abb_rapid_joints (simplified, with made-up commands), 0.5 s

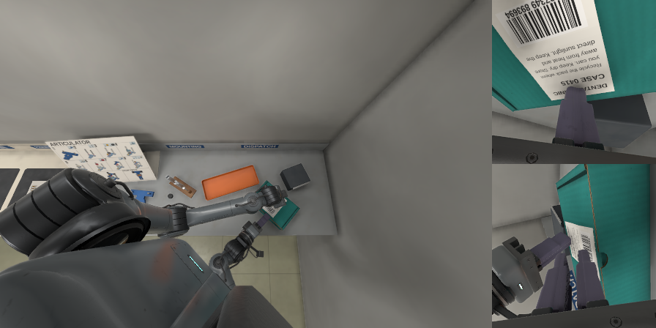R joints -16 1 -66 73 70 2 -73, 292 -8 117, 94 -8 -34, -35 0 -94, 12. L joints -4 0 -33 88 7 -60 -4, 423 -3 98, 37 -21 -90, 50 87 0, 0. Torso joints 666. Base. Camera 201 37 952, 26 23 -94, 67 -74 0
T_ROB_R: MoveAbsJ [-16.4,0.9,-66.1,73.1,70.4,1.8,-73.5], v10, fine, tool0;
T_ROB_R: g_MoveTo 12.4;
T_ROB_L: MoveAbsJ [-3.8,0.0,-33.2,88.3,6.8,-59.7,-3.7], v10, fine, tool0;
T_ROB_L: g_MoveTo 0.0;
Set_torso [665.8];
Set_base [0.0,0.0,0.0];

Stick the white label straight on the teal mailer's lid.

T_ROB_R: MoveAbsJ [-23.9,16.8,-67.5,96.4,68.5,1.2,-78.9], v200, fine, tool0;
T_ROB_R: g_MoveTo 47.4;
T_ROB_L: MoveAbsJ [-7.6,3.0,-36.7,94.4,10.4,-61.1,-3.7], v80, fine, tool0;
T_ROB_L: g_MoveTo 1.8;
